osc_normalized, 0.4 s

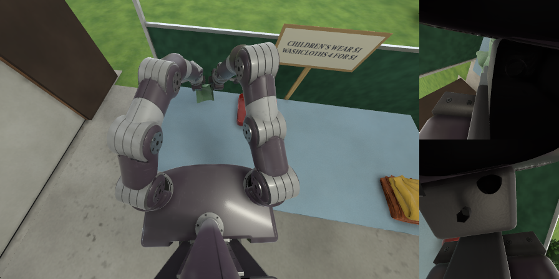R 636 -47 223, 53 16 -83, 84 6 54, 2. L 635 45 221, 52 -2 -85, -85 -4 -52, 3. Base. Camera 3 -2 842, 42 -1 -91, -3 -100 0

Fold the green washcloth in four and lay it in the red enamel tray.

[0.239, -0.063, 0.024, 0.018, -0.135, -0.074, 1.00, 0.254, -0.066, 0.018, 0.019, -0.130, -0.080, 1.00, 0.000, 0.000, 0.000]
